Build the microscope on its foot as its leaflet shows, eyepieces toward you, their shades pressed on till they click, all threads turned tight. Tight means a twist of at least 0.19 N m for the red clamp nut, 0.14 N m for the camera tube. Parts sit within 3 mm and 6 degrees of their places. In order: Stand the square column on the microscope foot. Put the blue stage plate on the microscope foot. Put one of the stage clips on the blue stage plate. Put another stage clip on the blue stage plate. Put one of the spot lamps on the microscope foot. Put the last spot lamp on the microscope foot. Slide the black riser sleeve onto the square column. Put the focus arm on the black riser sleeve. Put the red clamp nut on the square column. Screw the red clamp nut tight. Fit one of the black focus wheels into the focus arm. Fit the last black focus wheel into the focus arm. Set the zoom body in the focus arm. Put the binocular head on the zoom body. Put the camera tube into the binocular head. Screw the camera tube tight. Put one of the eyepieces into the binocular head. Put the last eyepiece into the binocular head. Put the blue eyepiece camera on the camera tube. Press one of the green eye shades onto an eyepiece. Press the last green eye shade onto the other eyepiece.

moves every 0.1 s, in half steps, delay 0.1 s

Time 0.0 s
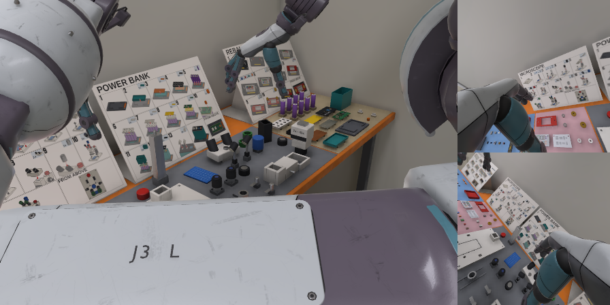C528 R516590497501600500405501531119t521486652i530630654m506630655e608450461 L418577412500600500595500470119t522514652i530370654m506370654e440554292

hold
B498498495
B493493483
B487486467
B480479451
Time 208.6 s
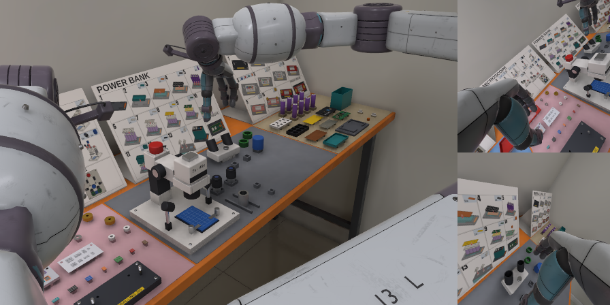C528 R489612520500600499556500583108t521494653i530622655m506622655e588550501 L423600389500600500549500413042t521473653i530411655m506411654e475556259

R507558544500548500500e460478475
R507580530502532499500e468512479
R502578513e480528485
R501568502
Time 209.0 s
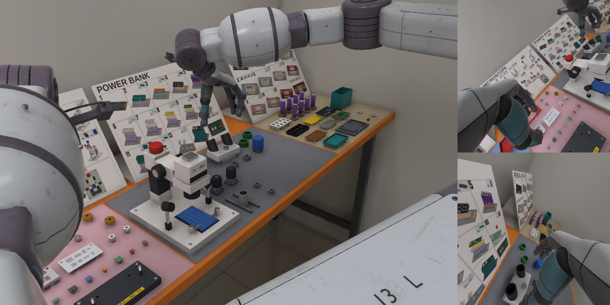C528 R491626527501600500575500566108t521494653i530622655m506622655e581551497 L423600389500600500549500413042t521473653i530411655m506411654e475557259

R497544500
R502528499
R500512500
hold
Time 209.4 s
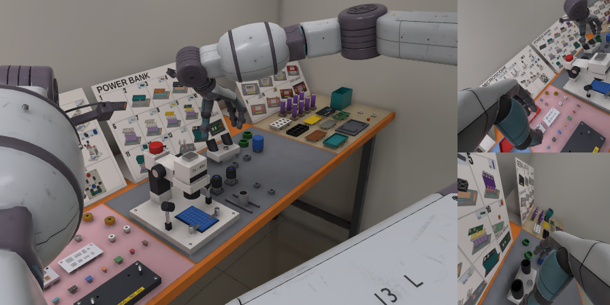C528 R491633526501600500574500567108t521494653i530622655m506622655e580554496 L423600389500600500549500413042t521473653i530411655m506411654e475556259

hold
hold
R500514500
R500530500
R502546499
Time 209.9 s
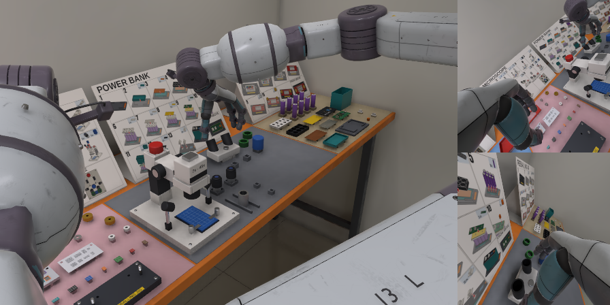C528 R490635526500600500574500567108t521494653i530622655m506622655e580556496 L423600389500600500549500413042t521473653i530411655m506411654e475556259

R502554499
R500554500e494524492
R500550500e491520491
R500538500
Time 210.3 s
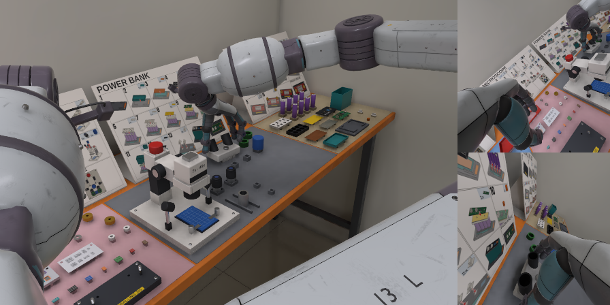C528 R491645526501600500574500567108t521494653i530622655m506622655e579561495 L423600389500600500549500413042t521473653i530411655m506411654e475556259

R502526499
R500512500
hold
hold
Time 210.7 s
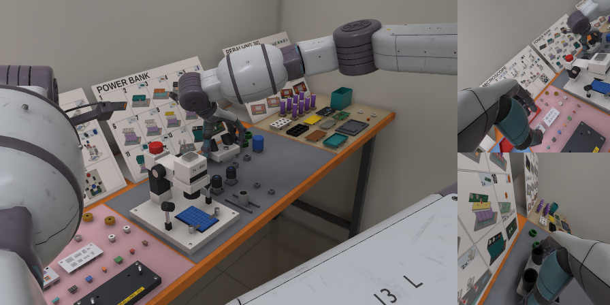C528 R491650526501600500574500567108t521494653i530622655m506622655e578563494 L423600389500600500549500413042t521473653i530411655m506411654e475556259

Rt500502500i500499500m500498500
Rt500506500i500495500m500495500
Rt500509500i500492500m500492500
Rt500510500i500490500m500490500
Rt500505500i500491500m500495500
Rt500504500i500499500m500499500
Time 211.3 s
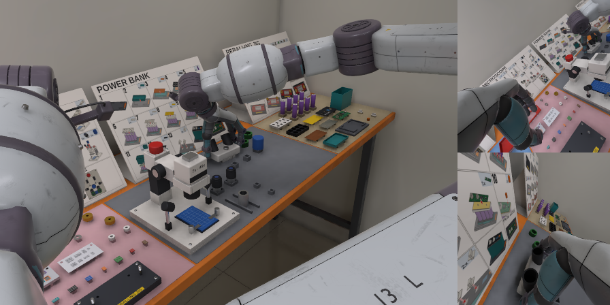C528 R491650526500600500574500567093t522502653i530615655m506615655e578563494 L423600389500600500549500413042t521473653i530411655m506411654e475556259

Rt500516501i500494501m500497500
Rt501526500i500488501m500494500
Rt501529500i500484501m500492500
Rt501528499i499482500m500490499
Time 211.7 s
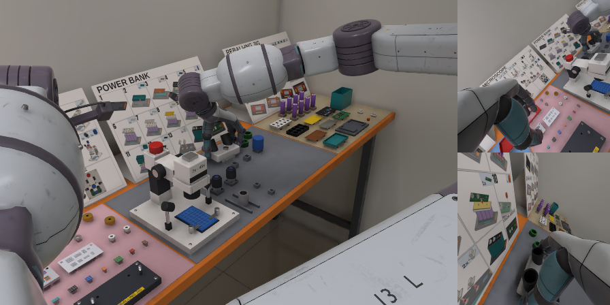C528 R491650526501600500574500567090t522504653i530614655m506615655e578563493 L423600389500600500549500413042t521473653i530411655m506411654e475556259

Rm500489499
hold
hold
R500482500
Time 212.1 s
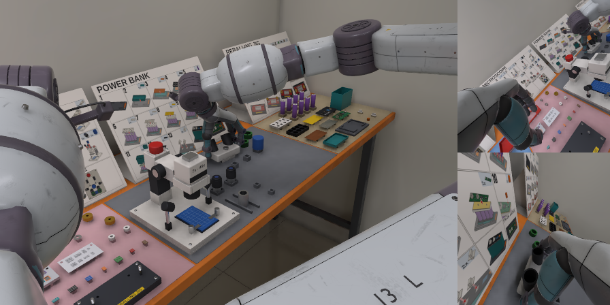C528 R491650526500600500574500567090t522503653i529614655m506614654e578563494 L423600389500600500549500413042t521473653i530411655m506411654e475556259

R500460500
R500428500
R500404497500498500500e512446516
R498390484500484500500e521432522
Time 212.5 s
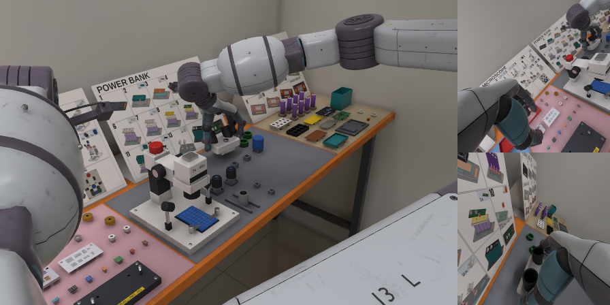C528 R491638526500600500574500567090t522503653i529614655m506614654e580557496 L423600389500600500549500413042t521473653i530411655m506411654e475556259

R495394469499468498500e529430523
R493424453499452498500e535444524
R493456446499442498500e537460525
R492478441499438498500e536472523
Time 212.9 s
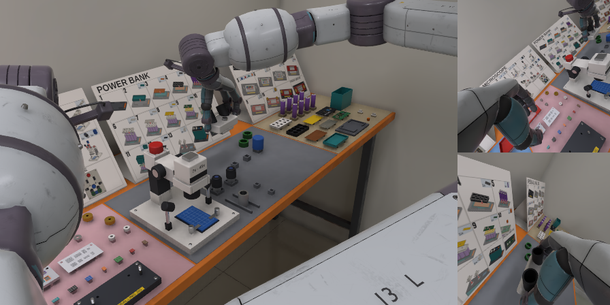C528 R490622519501600500554499584090t522504653i529614655m506614654e585547500 L423600389500600500549500413042t521473653i530411655m506411654e475556259

R491478443497438500500e538472522
R491478440497436500500e537472520
R492476441500436500500e536476519
R493480439500438500500e534480517
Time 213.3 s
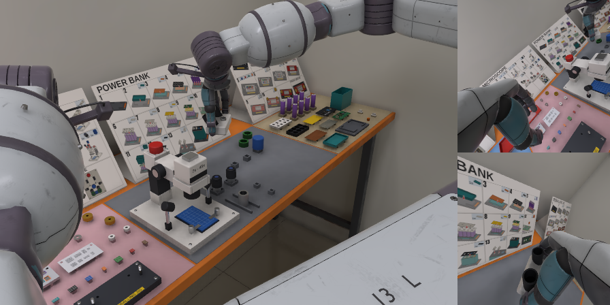C528 R487618506502600501506499600090t522504653i529614655m506614654e594540505 L423600389500600500549500413042t521473653i530411655m506411654e475557259

R491478440498438501500e533478516
R491478440497436500500e536480516
R491478443497436500500e536486516
R492478441498438501500e535484514
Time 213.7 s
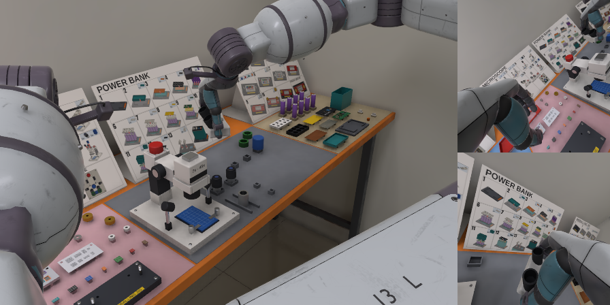C528 R485614493502600501461500592090t522504653i529614655m506614654e601536508 L423600389500600500549500413042t521473653i530411655m506411654e475557259

R492478441498438501500e531488512
R491476440498436501500e530486511
R491478440497436500500e527492510
R490478441496436501500e527494510
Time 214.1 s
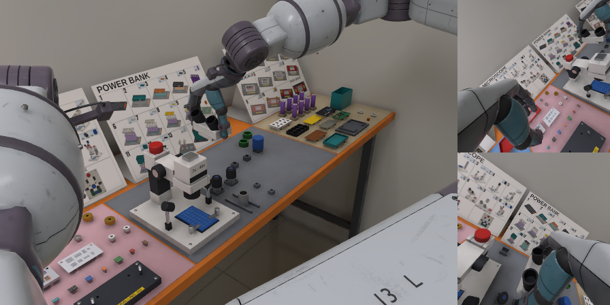C528 R484611482502600502429500570090t522504653i529614655m506614654e605534509 L423600389500600500549500413042t521473653i530411655m506411654e475556259

R490478441497438502500t500528499i500483501e520498508
R491476443498438501500e516494506
R491478440498436501500e510494503
R490478441498436501500e503496500
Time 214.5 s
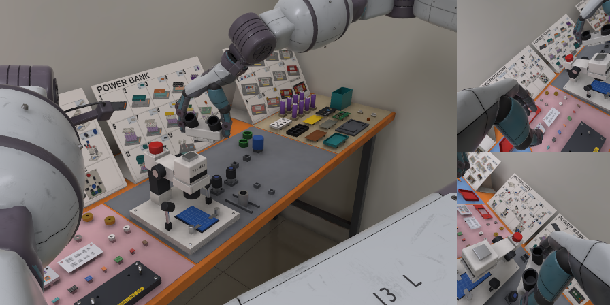C528 R482606468501600503403501526090t521504653i530614655m506614654e609532511 L423600389500600500549500413042t521473653i530411655m506411654e475556259

R490480441498436501500e500498500
R490476441497438500500e490502497
R490478441497438500500e484504494
R490478441497436500500
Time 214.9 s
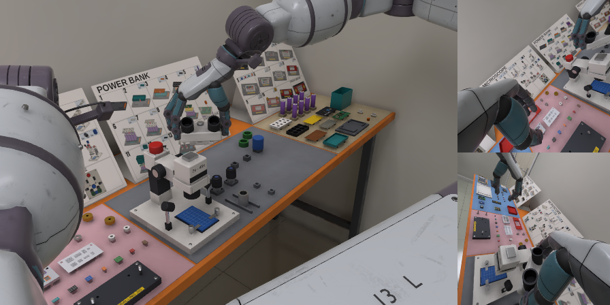C528 R480602456500600503402501480090t521504653i530614655m506614654e607532510 L423600389500600500549500413042t521473653i530411655m506411654e475557259

R488476442498436501500
R491480443497440500500
R490482448497444500500
R491488457497454500500e465526486
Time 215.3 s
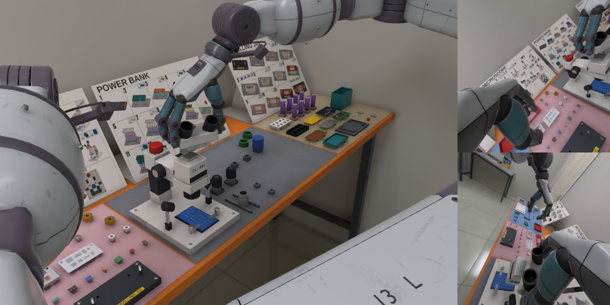C528 R478598445499600503419500441090t521504653i530614655m506614654e601537508 L423600389500600500549500413042t521473653i530411655m506411654e475557259

R492494464499462498500e467518484
R495504476500474500500e475520489
R497512485500484500500e485518493
R499512496e493512497
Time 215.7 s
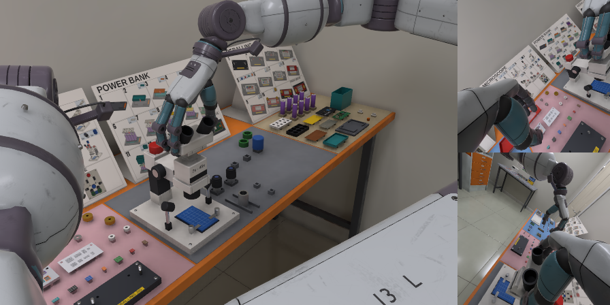C528 R477599439498600502433500426090t521504653i530614655m506614654e596540506 L423600389500600500549500413042t521473653i530411655m506411654e475556259

R499500498e496500498
hold
hold
hold
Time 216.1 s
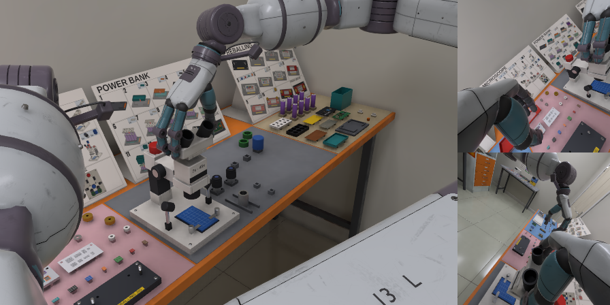C528 R477600439498600502434500425090t521504653i530614655m506614654e595541505 L423600389500600500549500413042t521473653i530411655m506411654e475556259

hold
R500500500
R500502500499500498500
R500506500
R500506500
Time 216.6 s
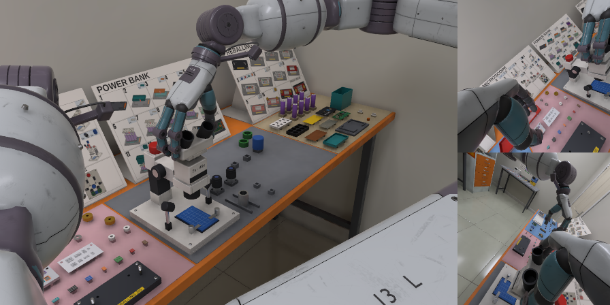C528 R477600439499600501434501425090t521504653i530614655m506614654e595542505 L423600389500600500549500413042t521473653i530411655m506411654e475556259

R500506500
hold
R502502499
R500502497
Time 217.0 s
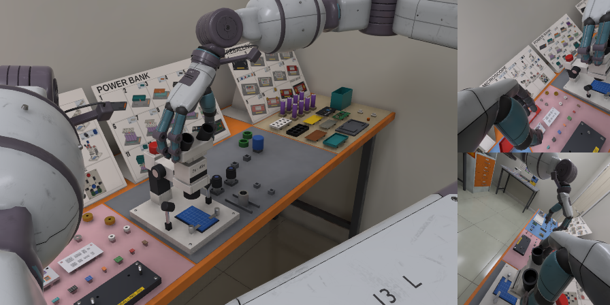C528 R477602439499600501434501425090t521504653i530614655m506614654e595543505 L423600389500600500549500413042t521473653i530411655m506411654e475556259

R500504500
R500504500
R500504500
R500504500
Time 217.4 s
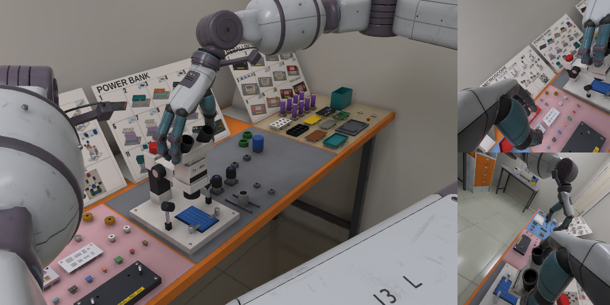C528 R477603439499600501434501425090t521504653i530614655m506614654e595543505 L423600389500600500549500413042t521473653i530411655m506411654e475556259

R500504500
R502506499
hold
R500504500
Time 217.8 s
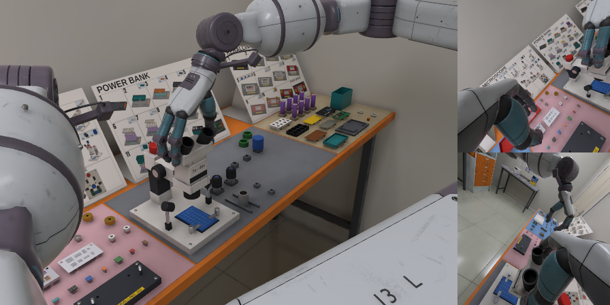C528 R477604439499600501434500425090t521504653i530614655m506614654e595544505 L423600389500600500549500413042t521473653i530411655m506411654e475556259

hold
R500498500
hold
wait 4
R500502500t502525500i500484501m500491500
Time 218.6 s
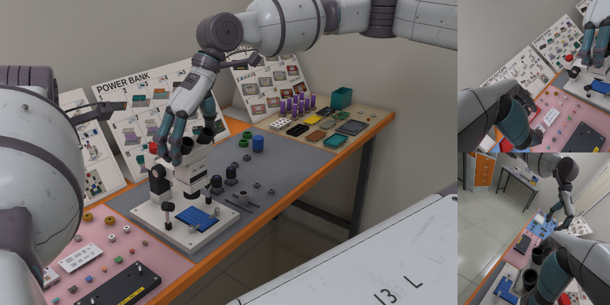C528 R477604439499600501434501425091t521503653i530614655m506615654e594544505 L423600389500600500549500413042t521473653i530411655m506411654e475556259

Rt501511500i500493500m500496500
Rt499500500i500501500m500501500
Rt500499500
R500500500i500501500m500501500
Rt500500501m500501500
Rt500499500i500502500m500502500
Rt500496500i500504500m500504500
hold
Rm500502500
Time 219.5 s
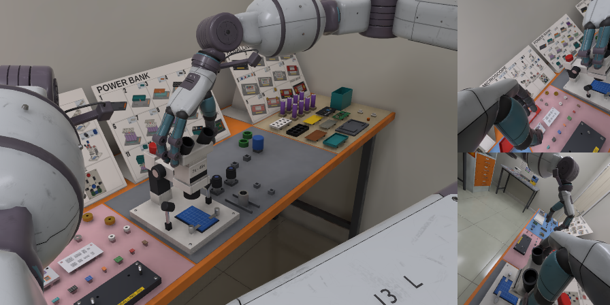C528 R477604439499600501434501425100t521499653i530619655m506619654e594544505 L423600389500600500549500413042t521473653i530411655m506411654e475556259

Ri500499500
R500488500t500499500i500499500
R500470500
R500450500i500501500
R502438499t501500500e499470498
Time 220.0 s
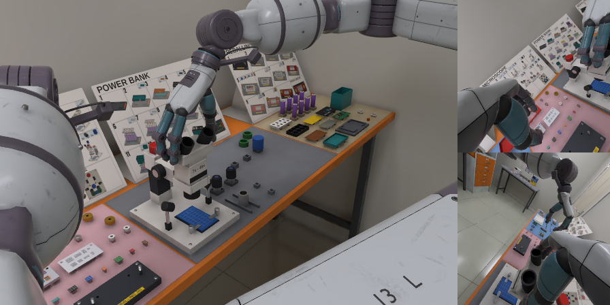C528 R476600439499600501434501425103t521496653i530619655m506620654e595542505 L423600389500600500549500413042t521473653i530411655m506411654e475556259

R502422499e502462499
R502408499m500499500e503452498
R522410514497514500500t500504500i500496500m500496500e533448511
R553424536497534500500t500507500i500493500m500492500e574440528
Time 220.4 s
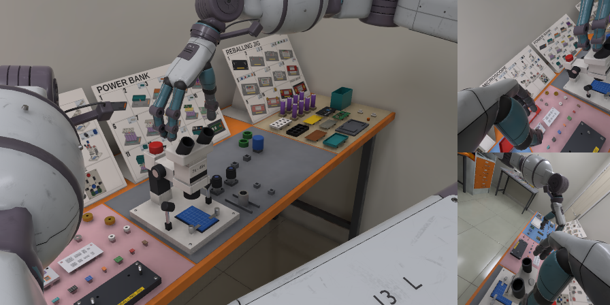C528 R477583439499600501433500425103t521496653i530620655m506620654e597533505 L423600389500600500549500413042t521473653i530411655m506411654e475556259

R582456559499550498500t500510500i500490500m500490500e612444540
R593480568497558500500t500510500i500489500m500489500e627456540
R596508569497560500500t500511500i500489500m500489500e628472534
R591532565497558500500t500511500i500489500m500489500e620486527
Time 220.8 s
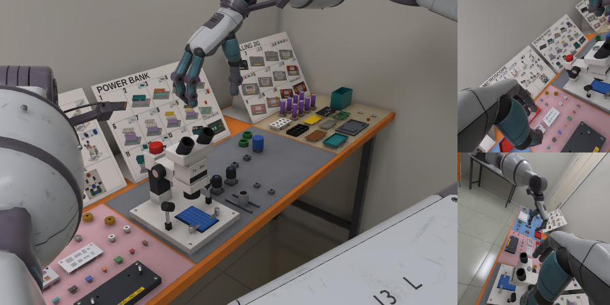C528 R494575450499600500411500454079t522508653i530607655m506607654e622523513 L423600389500600500549500413042t521473653i530411655m506411654e475556259

R567566548499544498500t500510500i500489500m500489500e584506518
R536598526499526498500t500510500i500489500m500489500e538532512
R514624510t500509500i500489500m500489500e507552510
R500626503t500509500i500495500m500495500e492556506
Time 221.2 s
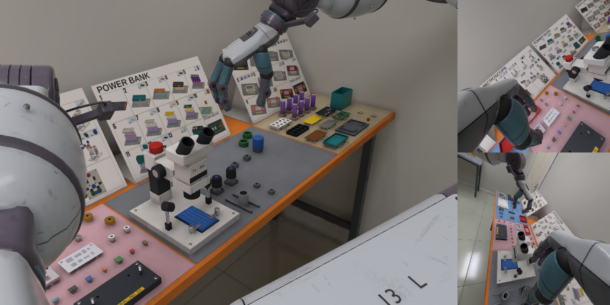C528 R506591458500600499402500480053t522520653i530594655m506593654e633529516 L423600389500600500549500413042t521473653i530411655m506411654e475556259

R501632502t500508500i500495500m500495500e485560503
R500624500t500502500i500496500m500498500e484560502
R502618499t500499500i500499500m500499500e486562500
R502618499t500501500i500499500m500499500e484564499
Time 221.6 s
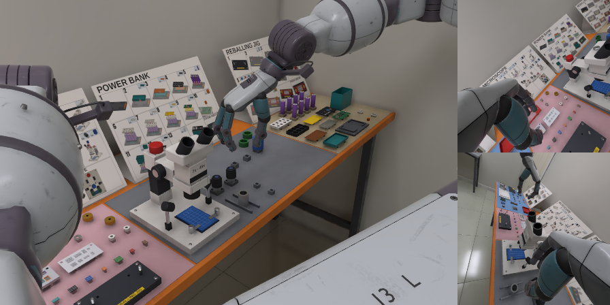C528 R506617459501600499402500480039t522528653i530587655m506588654e631541517 L423600389500600500549500413042t521473653i530411655m506411654e475557259

R500598500t500506499i500496499m500498500e492554499
R500584500t500501500i500499500m500499500e490548497
R500562500t500501500e493536497
R500544500
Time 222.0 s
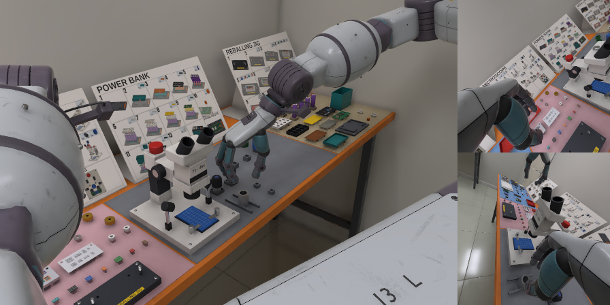C528 R506637458501600499402500480035t522530653i530585654m506586654e629551516 L423600389500600500549500413042t521473653i530411655m506411654e475556259

R500522500
hold
R500500500500502500500
hold
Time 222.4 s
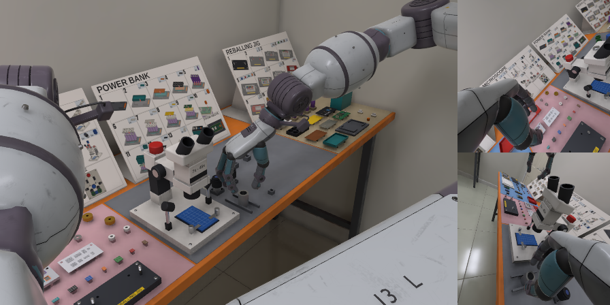C528 R506641458500600499402500480036t522529653i530586655m506587654e628553516 L423600389500600500549500413042t521473653i530411655m506411654e475556259

hold
R500516500
R500530500
R500536500
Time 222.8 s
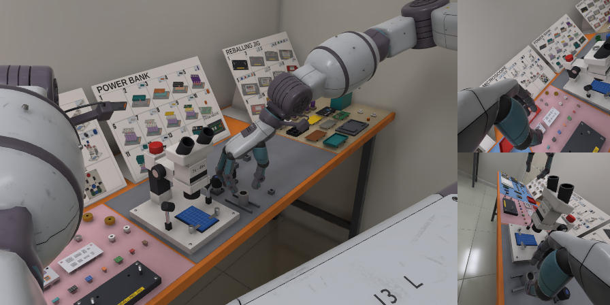C528 R506642458500600499402500480036t522529653i530586655m506587654e628553516 L423600389500600500549500413042t521473653i530411655m506411654e475556259

R500528500
R500518500
hold
hold
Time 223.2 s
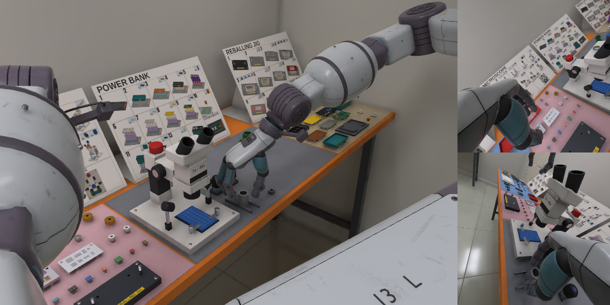C528 R506648458500600499402500481036t522529653i530586655m506587654e628557516 L423600389500600500549500413042t521473653i530411655m506411654e475556259

Rt500502500i500498500m500498500
Rt500505500i500494500m500495500
Rt500508500i500491500m500492500
Rt500510500i500489500m500490500
Rt500510500i500494500m500495500
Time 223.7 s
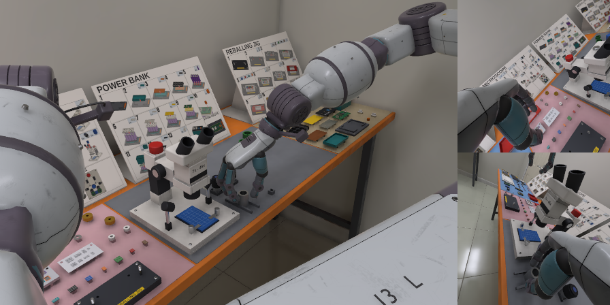C528 R506648458500600499402500480024t522535653i530579655m506580654e628557516 L423600389500600500549500413042t521473653i530411655m506411654e475556259

Rt500499500i500499500m500495500
Rt500505498i500495498m500498499
Rt501511496i500491497m500496498
Rt501515496i500490497
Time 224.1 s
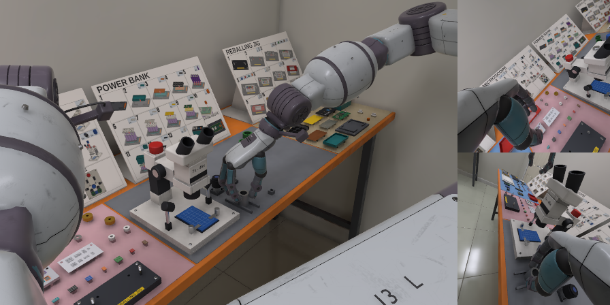C528 R506648458500600499402500480019t522537653i530576655m506577655e628557516 L423600389500600500549500413042t521473653i530411655m506411654e475556259

Rt501511497i500493498
Rt500511497i499492498m501496499
Rt500512497
Ri499491497m500495498
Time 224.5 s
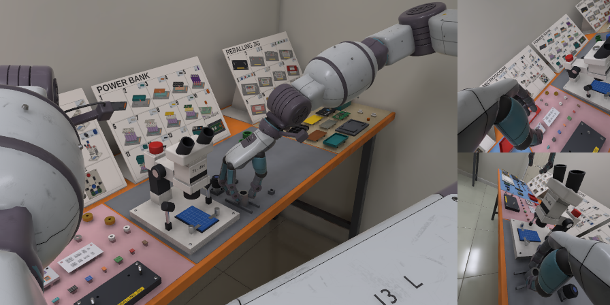C528 R506648458500600499402500480017t522539653i530576655m506577655e628557516 L423600389500600500549500413042t521473653i530411655m506411654e475556259

R500498500m500495498
R500484500t501513497
R500464500e502472503
R500432500t501515496i500490497m501495498e509454506
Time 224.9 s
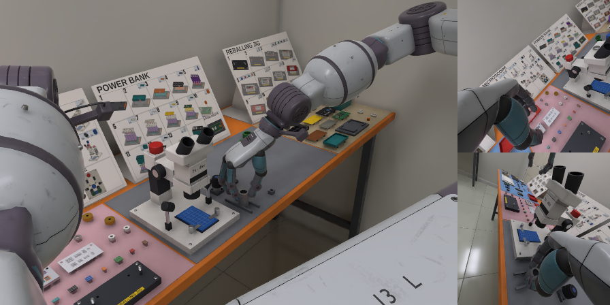C528 R506645458500600499402500480017t522538653i530575654m506577655e628555516 L423600389500600500549500413042t521473653i530411655m506411654e475557259

R500410500e508446504
R500390500t501516495m500494498e512442503
R500382500e511436502
R498376501e513432501
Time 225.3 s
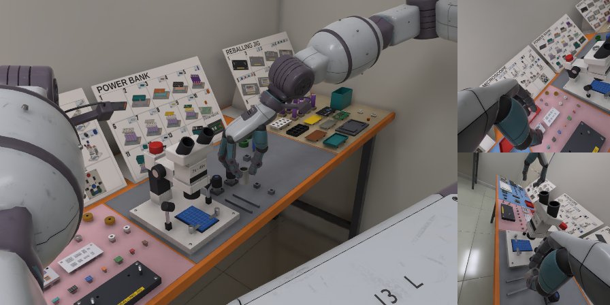C528 R506623459500600499402500481017t521539653i530575655m505577655e631543517 L423600389500600500549500413042t521473653i530411655m506411654e475556259

R500378500e512436499
R500376500e513440498
R499378498e509440496
R493376497500496500500e504440492
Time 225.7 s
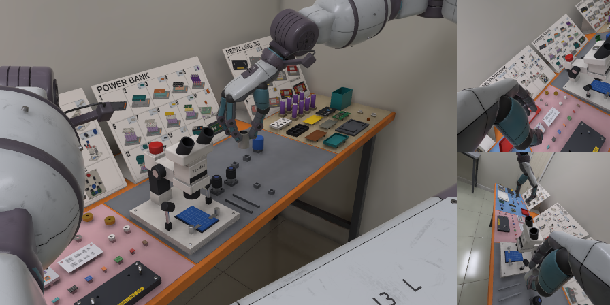C528 R506598458500600499402500481017t521539653i530575655m505577655e633531516 L423600389500600500549500413042t521473653i530411655m506411654e475556259

R484384492500490500500e487448489
R455410475502474499500e453468487
R424432459503456500500e410482478
R404472445503444500500e379512471
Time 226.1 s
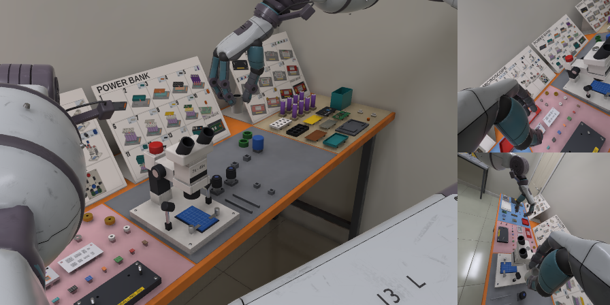C528 R500580455499600500405500468017t521539653i530575655m505577655e630523515 L423599389500600500549500413042t521473653i530411655m506411654e475557259

R395492442503442500500e373532468
R402510445503442500500e373542460
R413516451502448503500e385540457
R444536466502466503500e427540471
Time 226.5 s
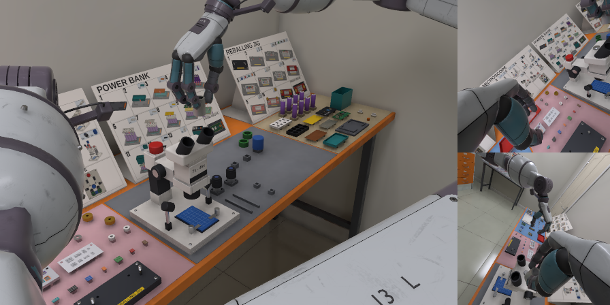C528 R477579443499600502429500429017t521539653i530575655m505577655e598530506 L423600389500600500549500413042t521473653i530411655m506411654e475557260

R474548484501484502500e462534485
R494548499e492528499
R501536502e498518501
R501516502
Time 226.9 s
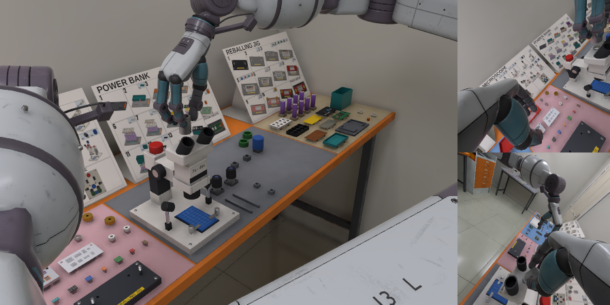C528 R474587441498600502434501425017t521539653i530575655m505577655e593535504 L423600389500600500549500413042t521473653i530411655m506411654e475557259

hold
hold
hold
R500502500
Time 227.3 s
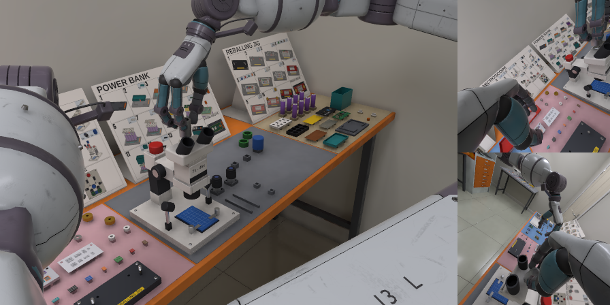C528 R474588441498600502434500425017t521539653i530575655m505577655e594536504 L423600389500600500549500413042t521473653i530411655m506411654e475556259

R500504500498500504500
R502508499497500507500t502515496i499489497m501493497
R502510499
R500508500
